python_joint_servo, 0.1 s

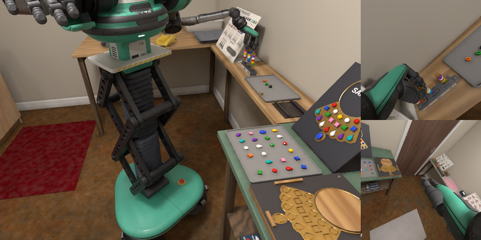R joints 66 111 -33 127 103 -76 25, 342 -378 1263, 0 0 -100, 100 0 0, 30, tips 55 104 74, 27 143 97, 5 153 102, -18 145 97, -40 123 85. L joints -46 22 69 103 54 -60 -4, 110 686 919, -1 0 -100, -70 -72 1, 5, tips 15 -35 124, 21 -54 126, 4 -56 125, -13 -49 122, -28 -51 110. Torso joints 352. Base. Camera 799 -507 1334, -62 57 -55, 70 72 -4
right.servo_j([1.153, 1.931, -0.578, 2.210, 1.791, -1.324, 0.431])
right.gripper.move(0.030)
right.move_thumb(0.055, 0.104, 0.074)
right.move_index(0.027, 0.143, 0.097)
right.move_middle(0.005, 0.153, 0.102)
right.move_ring(-0.018, 0.145, 0.097)
right.move_little(-0.040, 0.123, 0.085)
left.servo_j([-0.801, 0.386, 1.211, 1.805, 0.944, -1.053, -0.078])
left.gripper.move(0.005)
left.move_thumb(0.015, -0.035, 0.124)
left.move_index(0.021, -0.054, 0.126)
left.move_middle(0.004, -0.056, 0.125)
left.move_ring(-0.013, -0.049, 0.122)
left.move_little(-0.028, -0.051, 0.110)
torso.move(0.352)
base.move(0.000, 0.000, 0.000)

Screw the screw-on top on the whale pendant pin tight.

right.servo_j([1.152, 1.929, -0.576, 2.210, 1.790, -1.325, 0.432])
right.gripper.move(0.029)
right.move_middle(0.005, 0.153, 0.101)
right.move_ring(-0.018, 0.144, 0.098)
left.servo_j([-0.841, 0.448, 1.234, 1.682, 1.253, -1.061, -0.512])
left.gripper.move(0.000)
left.move_thumb(0.015, -0.046, 0.121)
left.move_index(0.020, -0.047, 0.123)
left.move_middle(0.005, -0.052, 0.123)
left.move_little(-0.027, -0.052, 0.110)
